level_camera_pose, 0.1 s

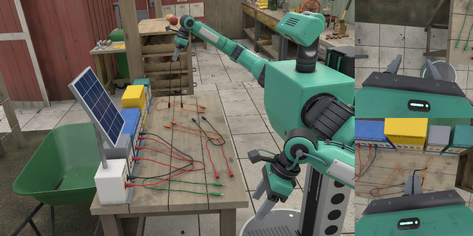R -47 423 1638, -40 91 -10, -25 0 97, 3. L 177 576 618, -42 91 5, 13 0 99, 66. Base. Camera 1610, -3 44 90, 100 8 0
R488606659460591490475500597003 L544644404458591505513500599066 B500500500

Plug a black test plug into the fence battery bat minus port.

R488595661459591490475500597000
